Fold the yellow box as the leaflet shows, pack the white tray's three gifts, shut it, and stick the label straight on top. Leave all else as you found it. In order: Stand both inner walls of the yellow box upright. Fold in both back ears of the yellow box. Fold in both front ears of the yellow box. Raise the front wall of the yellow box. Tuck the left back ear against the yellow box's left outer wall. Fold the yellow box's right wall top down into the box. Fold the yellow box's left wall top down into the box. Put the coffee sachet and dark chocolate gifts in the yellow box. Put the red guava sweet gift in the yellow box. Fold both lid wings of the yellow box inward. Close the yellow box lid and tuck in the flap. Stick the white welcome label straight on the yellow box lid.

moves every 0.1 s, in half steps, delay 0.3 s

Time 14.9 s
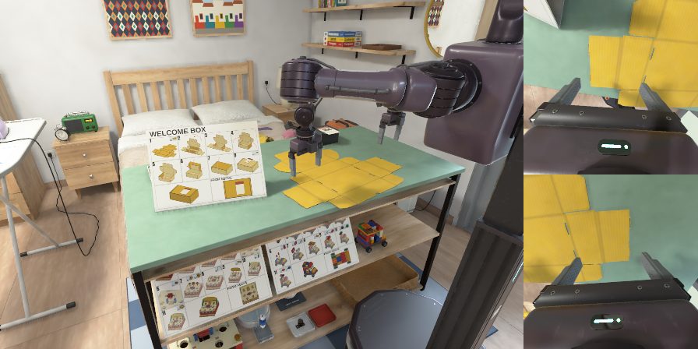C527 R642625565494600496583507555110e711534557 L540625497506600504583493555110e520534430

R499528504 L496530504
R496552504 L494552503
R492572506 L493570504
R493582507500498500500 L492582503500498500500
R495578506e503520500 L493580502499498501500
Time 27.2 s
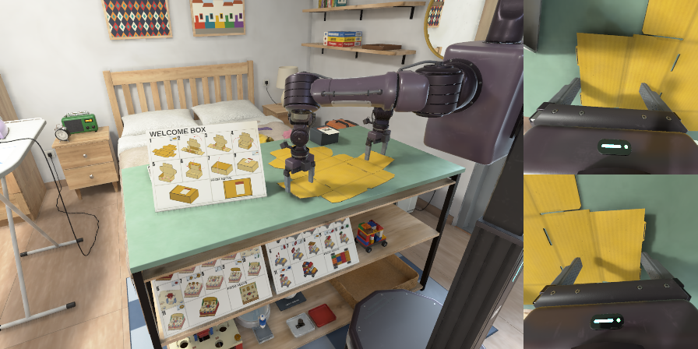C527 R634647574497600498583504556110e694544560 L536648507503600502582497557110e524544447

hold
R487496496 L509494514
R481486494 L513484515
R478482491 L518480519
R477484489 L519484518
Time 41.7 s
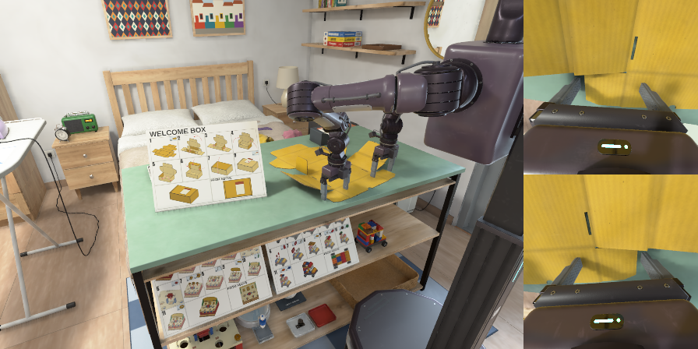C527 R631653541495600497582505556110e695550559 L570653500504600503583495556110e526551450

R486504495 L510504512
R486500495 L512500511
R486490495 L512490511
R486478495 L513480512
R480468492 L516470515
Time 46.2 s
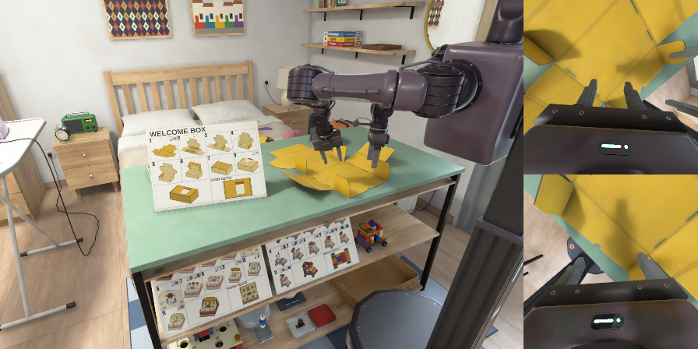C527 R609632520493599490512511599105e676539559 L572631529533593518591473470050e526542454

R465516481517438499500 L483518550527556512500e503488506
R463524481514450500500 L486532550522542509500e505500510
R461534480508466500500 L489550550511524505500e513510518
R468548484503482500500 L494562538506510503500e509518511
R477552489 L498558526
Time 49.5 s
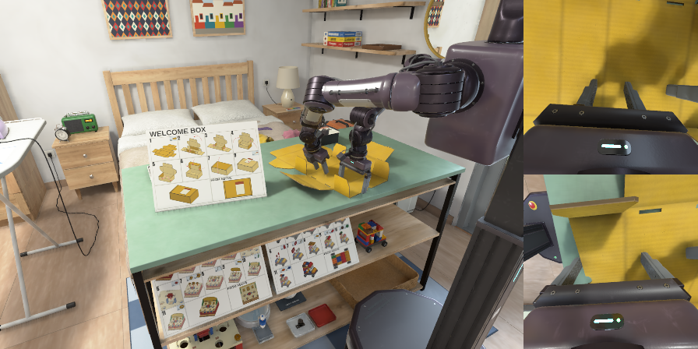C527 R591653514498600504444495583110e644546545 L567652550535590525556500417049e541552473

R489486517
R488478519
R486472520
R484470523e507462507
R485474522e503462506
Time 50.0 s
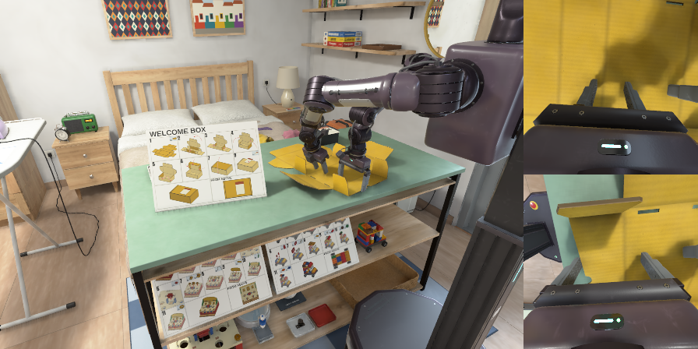C527 R591651515498600503444496582110e645545546 L566652551535590525556501417049e541552474

R497494503
R511516486
R514538480
R508550488
R495536506
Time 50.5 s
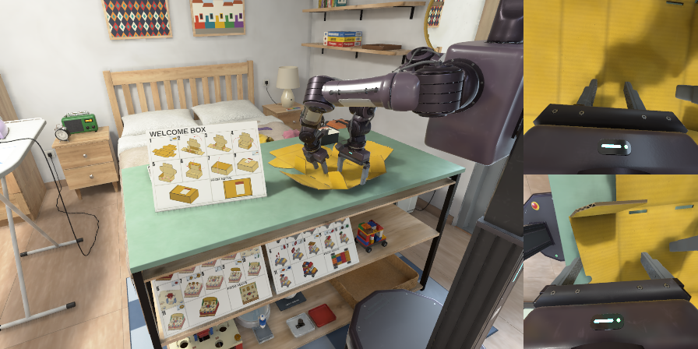C527 R590645516498600504444495583110e645541546 L566652551535590525556501417049e541552474

R485514522
R485488522
R489470517
R484460523503500503500
R480460530
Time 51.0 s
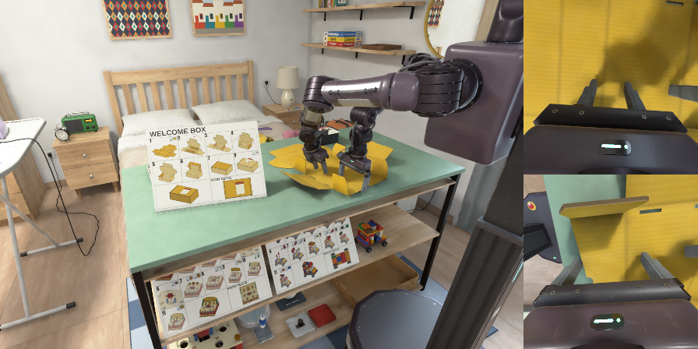C527 R591652515497600505444494583110e644545545 L566652551535590525556501417049e541552473

R474462539498500511500e529460519
R472468545492500520500e549464532 Le480490481
R469482548488500524500
R470498546485500527489
R478514535485500527500
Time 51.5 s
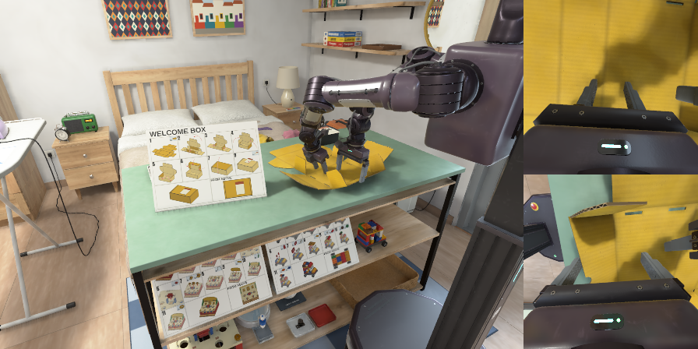C527 R588642518495600502443495582110e647539548 L566652551535590525556501417049e541552473

R485520525484500526467
R493520513482500525500
R499522507484500523460
R503516497485498519474
R505514494486498515466
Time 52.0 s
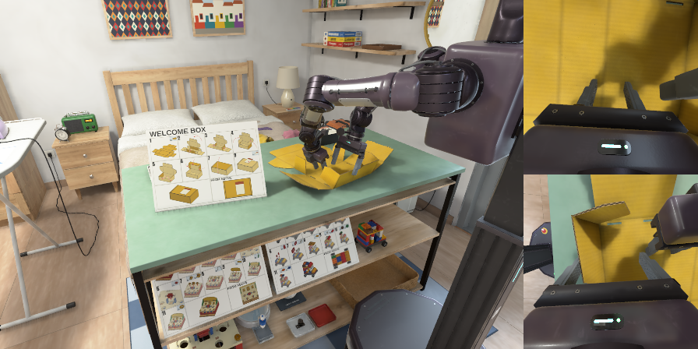C527 R583639525473595486444496583096e663541556 L566652551535590525556501417049e541552474

R507510493489500509500
R508508491493500504468
R507506490496500502500
R508506491497500500480 L503524497496500502540
R505506494 L496496496493500504540
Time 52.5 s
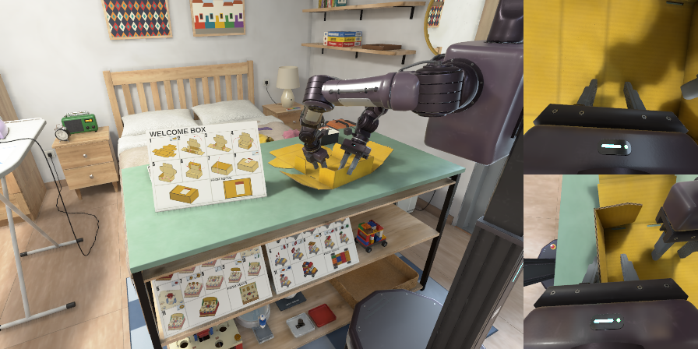C527 R585642523459587473444499583033e674548559 L566652551535590525556501417049e541552474

R503506497 L487460496492502509540
Re513486504 L477422504493500510540
L469414501492500512532
R501510499 L445434503488500516500
R500512500 L418462508484500520500
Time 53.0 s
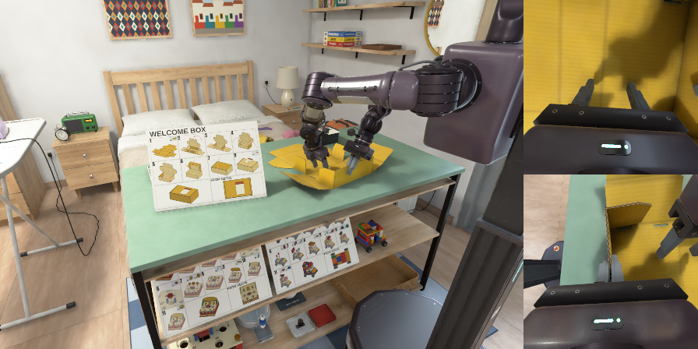C527 R587642521458586472444500583003e677548559 L565648550532592522556500417068e540548474

R499514501 L410502511482500522500e519462518
L417534513485500519500
L447556510492500512500
L478562506e484520488
L492542506
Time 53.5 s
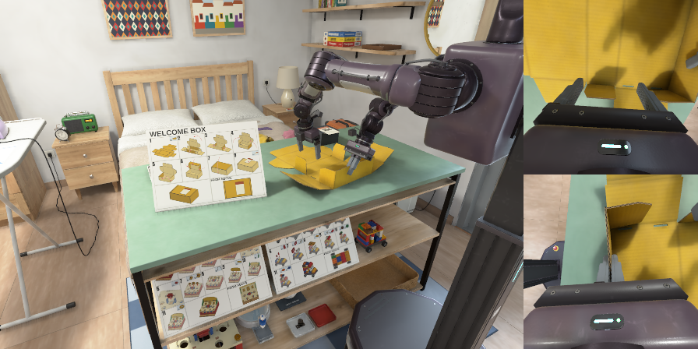C527 R587642520458586472444499583003e677547559 L550632550516598511556500417100e544536478

hold
L493510507
hold
hold
hold
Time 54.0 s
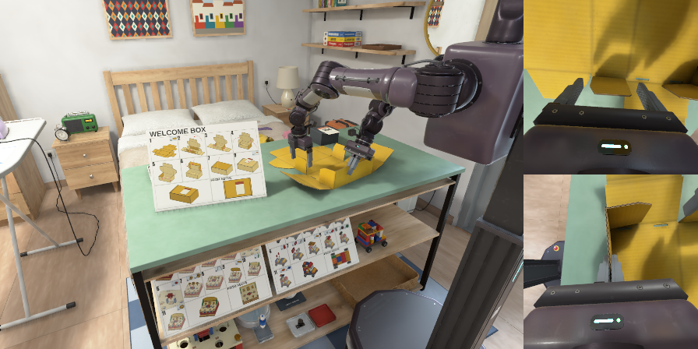C527 R587642520458586472444499583003e677547559 L543641551511599508556501417100e548543482

hold
L493508504
hold
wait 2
R500510500 L494510503
R503506497 L493510499
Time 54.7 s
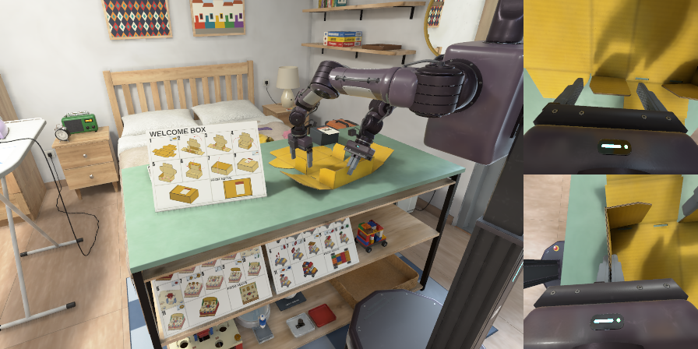C527 R587642520458586472444499583003e677547559 L543642550511599509556501417100e548543482

R505506491 L497508494
R509504484 L505504491
R512504481 L509504487
R511504483 L509506487
R508506488 L505508491
R504508493 L501510496
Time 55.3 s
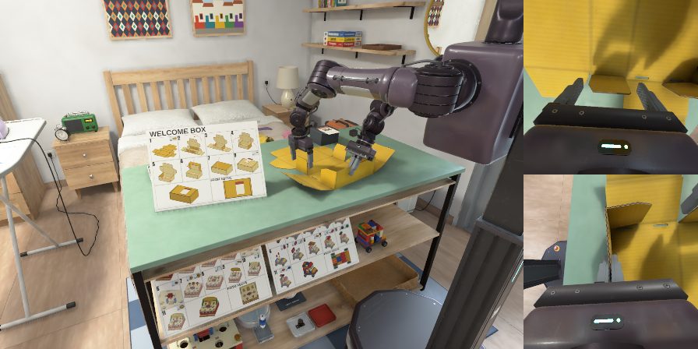C527 R589642518458586472444499583003e678548559 L544642548511599508556501417100e545542479

R500510497 L500524497
R499512499 L503538497
L504534493
R499514501 L507520490
L508510488
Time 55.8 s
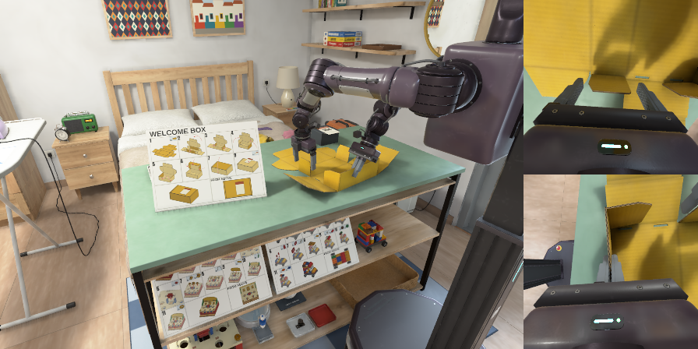C527 R591642515458586472444499583003e679548559 L546643544511599508556501417100e542541477

R499514501 L509508487
L508504488
L508500488
L511492486
L512484484
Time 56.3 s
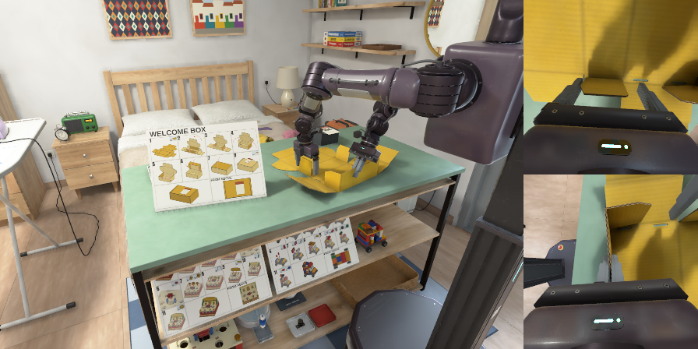C527 R591642514459586471443500582003e679548559 L548646541510599510556502417102e540542474

L516480477
L520478470
L524480462
L527484460
L528492455
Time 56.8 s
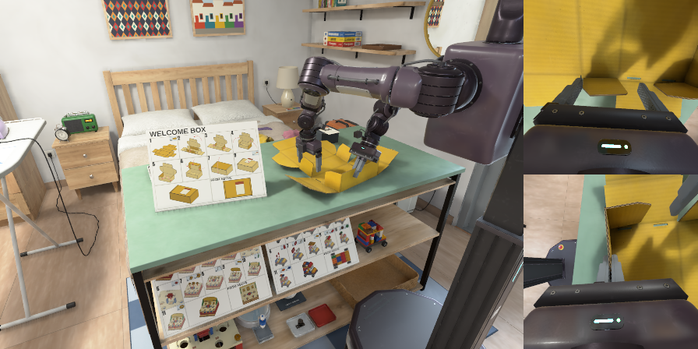C527 R592642514459586470442501582003e679548559 L551640538510599511556503417103e536538470

L528500455
L528506458e477478457
L527512460491500495480
L522518465
L516522471493502496467
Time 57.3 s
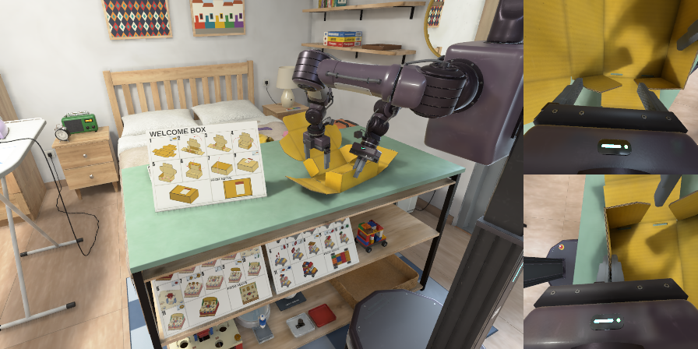C527 R592642514459586470442501581003e679548559 L557633529509599511556504417102e531533462

L511526477
L507526484
L503524491
R490514510503506500531 L499522499
L499524499
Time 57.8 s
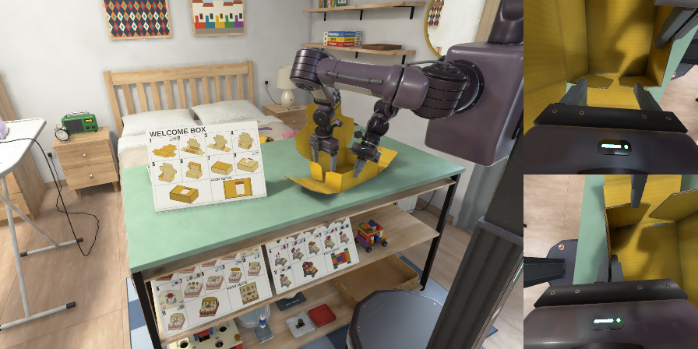C527 R592642514459586470442501581003e679548559 L563633521509599511555504417081e529532458

L497528500
R492512509
R497500506
R507476512500500497500e527470506
R521450522501500496466e541448509
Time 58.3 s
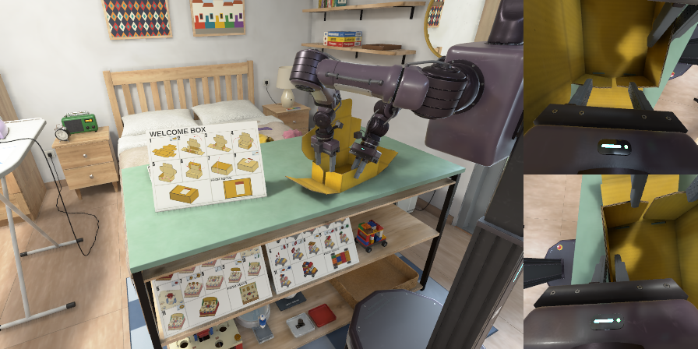C527 R591643515459587472443500582021e679549559 L563634520510599510555503417067e529533458

R535438536501504493500e555442508
R544438544498508487500e565442504
R548454554488524475500e557452501 L497528500
R553476561479540464500e548466498
R555490568476548458500e537474496
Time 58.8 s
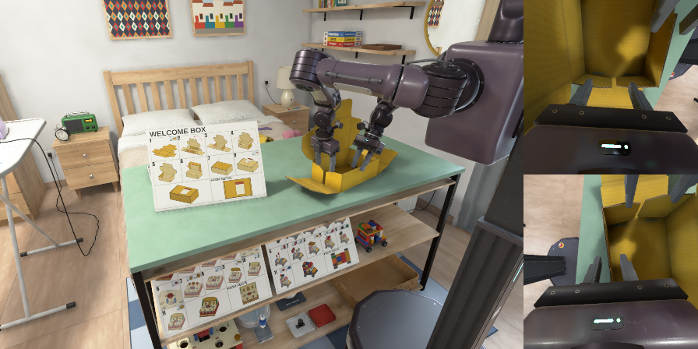C527 R596633518461588473445500583034e685541560 L563634520510599510556503417067e529533458

R557494570474548454500
R557494570474548454500
R557494570475550457500
R558496573476550470500
R558498576480550484500
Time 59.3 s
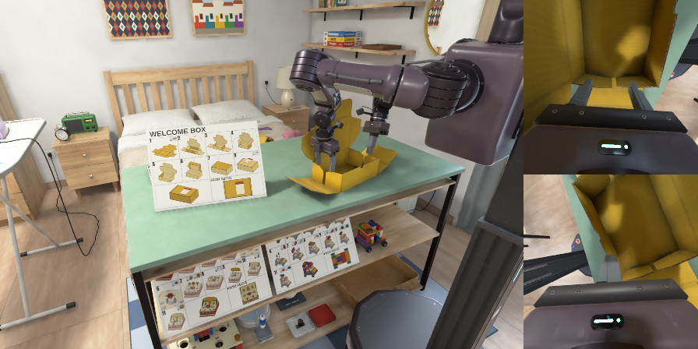C527 R612625534479592468481528594000e692534560 L563634520510599510556503417067e529533458

R559500577483550495500e606500481
R558502582487552502500e622500475
R558502584489552506500e623506465
R559502583489552506500e616508458
R558506584488554507500
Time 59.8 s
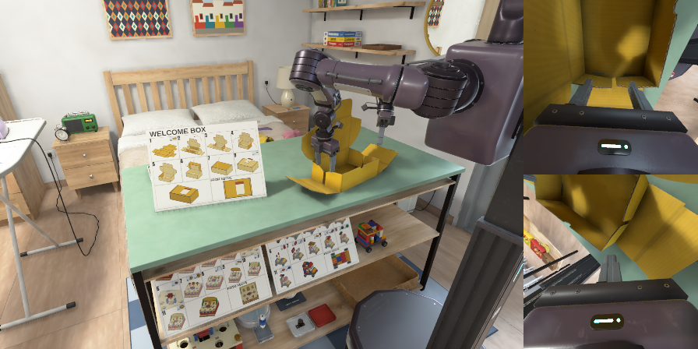C527 R630622553481588457533547582000e703535559 L563634520510599510556503417067e529533458

R555516582488552507500 L496528499496500496500
R546544565490536507500
R535570547492516509500
R522574529493506507500
R512564517496502504500
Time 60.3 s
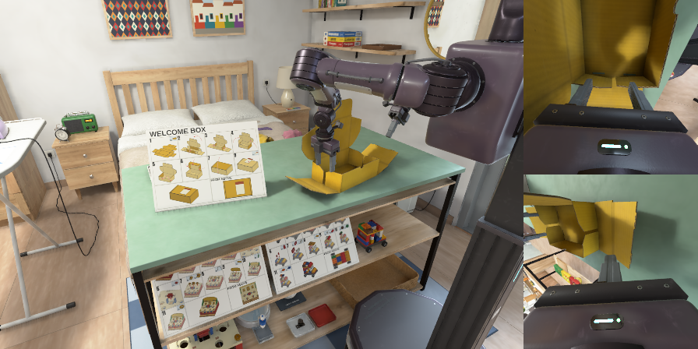C527 R647623574454582464564558551000e722539553 L563634520510599510556503417067e529532458

R505538510
R500516508
R496506507500500500500
hold
R495512506
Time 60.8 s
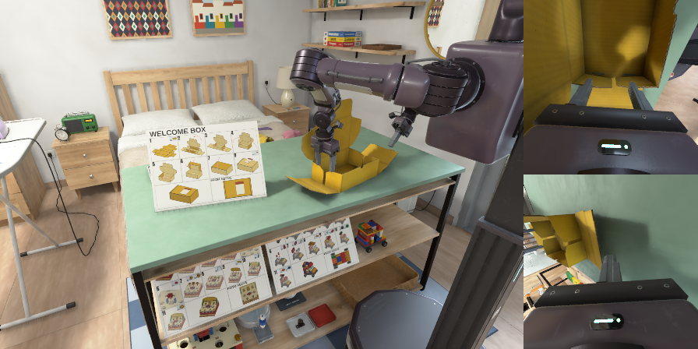C527 R653637580447577464564564543000e721545553 L563634520510599510556502417067e529533458

R485546508500496500500
R469578504500492500500
R447564483e501512501
R434526465
R447484466 L496528499
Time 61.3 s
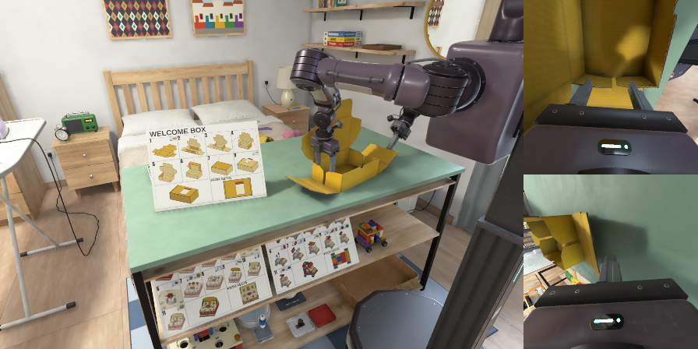C527 R651643581447577463562564545000e718547554 L563634520510599510556502417067e529533458

R470456483499500499534
R486458498
R492470503500500500540
R489478500500500500540
R481478494499500499540
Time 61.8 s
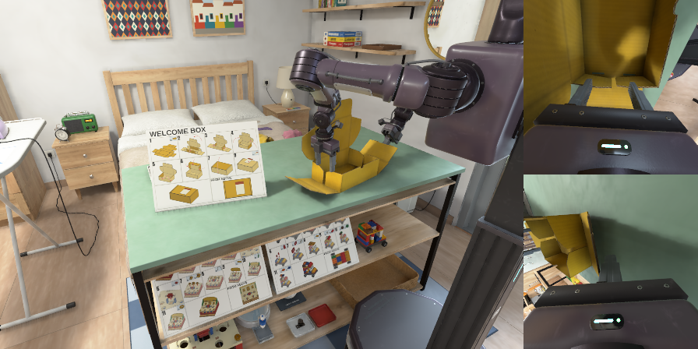C527 R639642573448577462562564545000e715549555 L563634520511599510556502417067e528533458

R468474484499500499540
R457470476500500500540
R451474470499500501500
R447482469496500502500e527484489
R444488466494498503500
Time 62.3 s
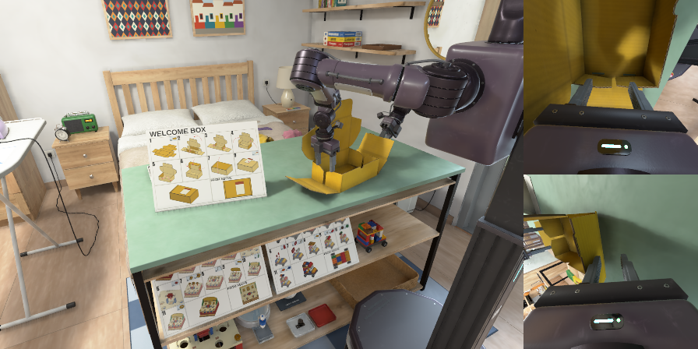C527 R635633570448577463562564545043e717546555 L563634520511599510556502417067e529533458

R444494466
R445504468499500501500
R447510469
R452520472
R455530475501500496507
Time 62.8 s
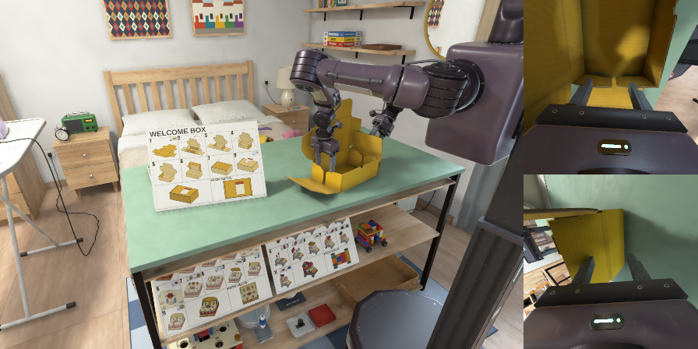C527 R621628559446575461560566544061e714545556 L563634520511599510556502417066e529533458

R460530479508500486500
R464526483518498478513
R471524490528500476500e483476506
R477528498536502476500e480474506
R485532505539502476500
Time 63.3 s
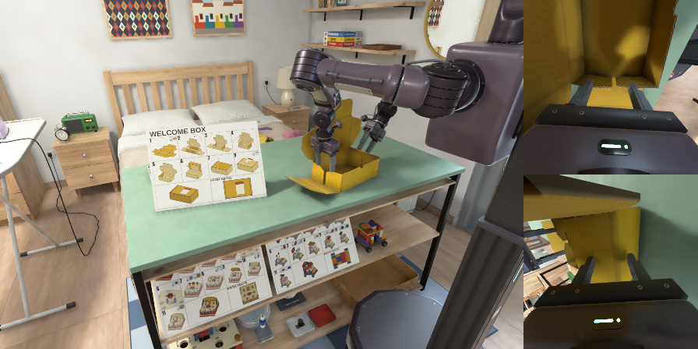C527 R610632552451580465565560547066e706548558 L563634520510599510556502417066e529533458

R486538509539504476492
R489540512537506478500
R492538514536506482486
R494538519535506486500
R495536520534506490480
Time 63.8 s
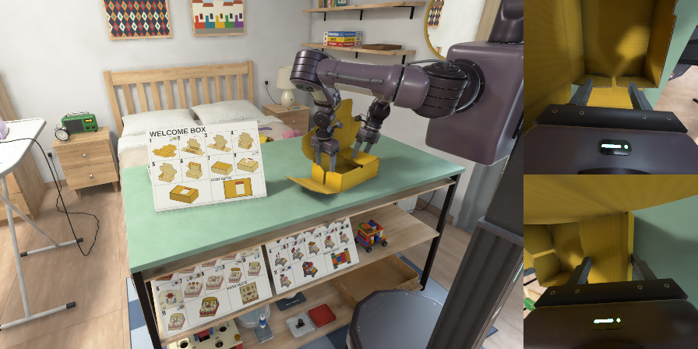C527 R606639551470595495576526560074e692545560 L563634520511599510556502417066e529533458

R495532520528506496500e480498498
R498530517521504501480
R495524511513502504500
R495522509506500503490
R500518508501500501490
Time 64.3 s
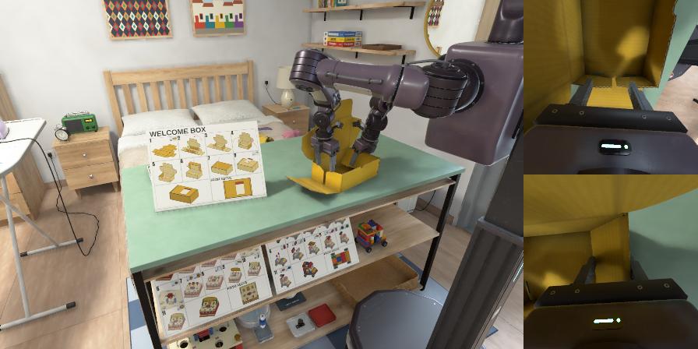C527 R606647555479594526581501559051e680547559 L563634520511599510556502417067e529533458

R502514507499500501490
R506510511499500499490
R506506511499500499490
R507504512499502499490
R508504515500502497490
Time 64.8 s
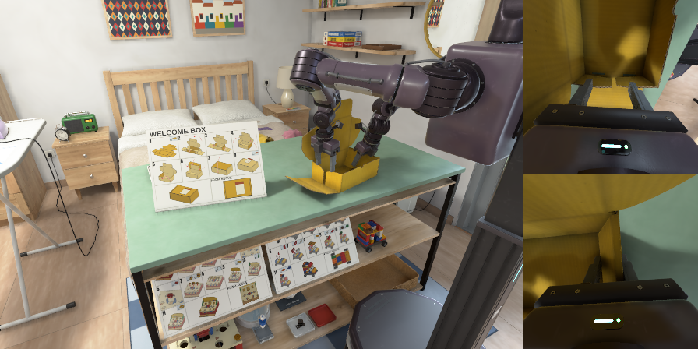C527 R608649557477593530581500559031e681548560 L563634520511599510556502417066e529533458

R506506514503500497490
R505508513503500497490
R505508510501502496490
R503508508501502496490
R502508507500500497491
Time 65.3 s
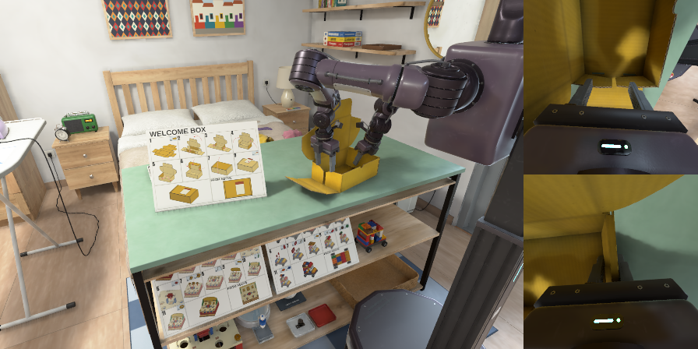C527 R608648558476592530580502560022e684548560 L563634520511599510556502417067e528533458

R502508507500500497491
R500508506501502496492
R499508504501502496493
R497508503500500497494
R497508503500500497495
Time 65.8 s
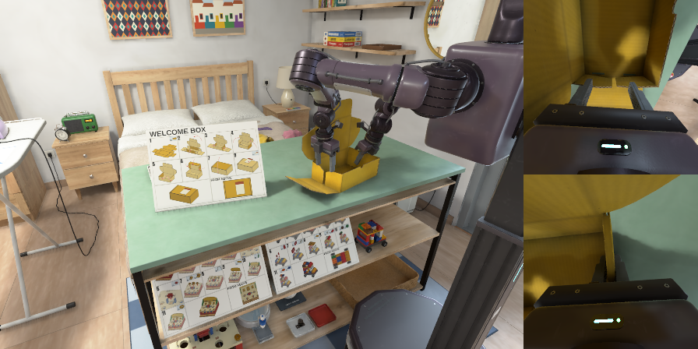C527 R609648559476592530580501559013e685548560 L563634520511599510556502417067e529533458

R496508502500502497495
R496508502499502499495
R494504503
R494502503
R494502503
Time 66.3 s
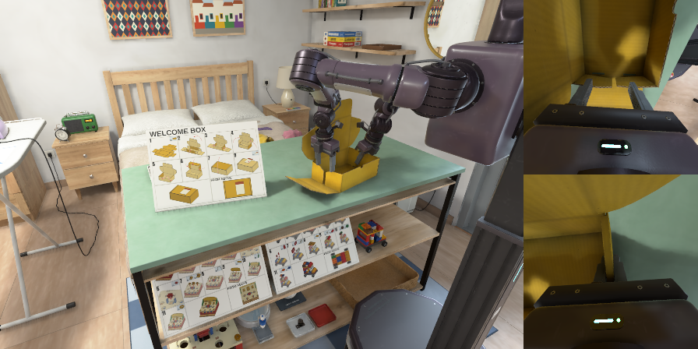C527 R610648559477592531580500559009e684548560 L563634520511599510556502417067e529533458

hold
hold
R494506503497502500507
R494514503
R494522503
R494524503e506496500
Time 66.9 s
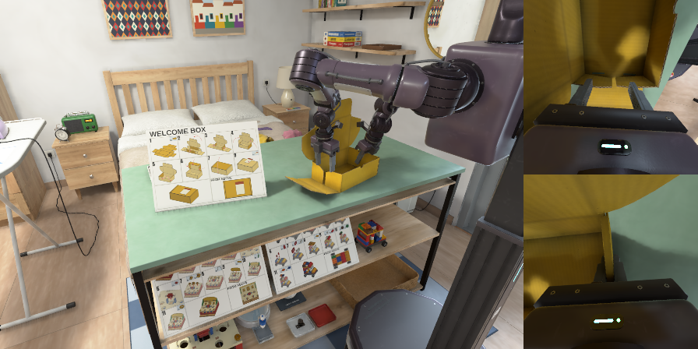C527 R610648559478592531580500559009e684548560 L563634520511599510556502417067e529533458

R494532503
R494534503499500499500
R496532502
R496532502
R496534502
